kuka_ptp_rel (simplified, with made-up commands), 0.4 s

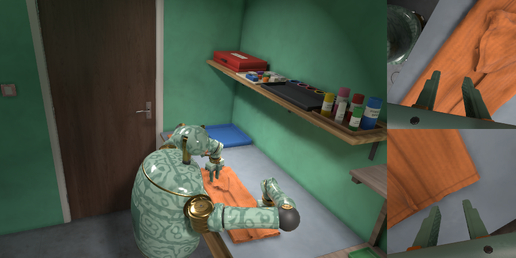R joints 114 34 -108 109 -118 90 -23, 498 -138 105, 12 -3 -99, 94 -33 12, 35. L joints 103 64 -88 138 125 -111 41, 372 243 133, 5 1 -100, 93 36 5, 35. Torso joints 250. Base. Camera -287 -1055 1107, 33 85 -42, 94 -34 5

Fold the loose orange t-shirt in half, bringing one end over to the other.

R: PTP_REL {A1 -1.03, A2 -1.37, A3 1.54, A4 -6.50, A5 2.92, A6 2.38, A7 3.88}
L: PTP_REL {A1 4.32, A2 -13.24, A3 -2.88, A4 -1.79, A5 2.42, A6 2.15, A7 20.74}
